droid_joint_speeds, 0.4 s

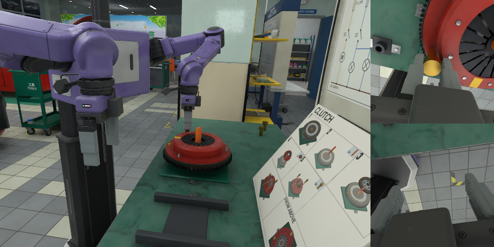R joints 134 71 46 126 -52 -95 48, 410 -280 187, 2 1 -100, 49 -87 0, 94. L joints 116 51 55 137 -67 -81 136, 335 153 119, 0 0 -100, 53 -85 0, 26. Torso joints 763. Base. Camera 822 -564 401, -54 78 -30, 81 58 4

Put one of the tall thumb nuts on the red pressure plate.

[0.00, 0.00, 0.00, 0.00, 0.00, 0.00, 0.00, 0.00, -0.22, 0.09, 0.21, 0.00, -0.01, -0.17, -2.14, 0.78, -0.001, 0.000, 0.000, 0.000]
